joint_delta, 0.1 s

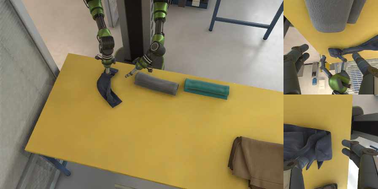R joints -31 -4 86 -15 -61 -144, 396 -39 831, -24 0 -97, -97 0 24, 57, tips 0 -39 146, 12 34 146, -12 35 147. L joints 8 -15 93 60 -53 144, 411 107 877, -2 -62 -78, 97 -20 14, 106, tips 0 62 146, 12 -60 147, -12 -60 146. Torso joints 779. Base. Camera 1323 444 2328, -45 -14 -88, -24 97 -3

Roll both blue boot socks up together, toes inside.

R467458530407574582502t500499500i500500500m500500500 L500500501500500500501t500500500i500500500m500500500 B500500500
